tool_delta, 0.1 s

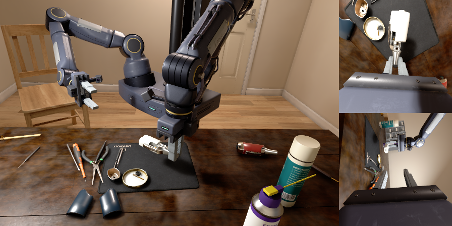R -226 326 680, 64 0 -77, 0 -100 0, 46. L 38 375 481, 0 100 1, 55 -1 84, 14. Camera 454, 3 47 88, 100 -6 0

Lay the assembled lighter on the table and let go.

R500500500500500500500 L476505527500500494486
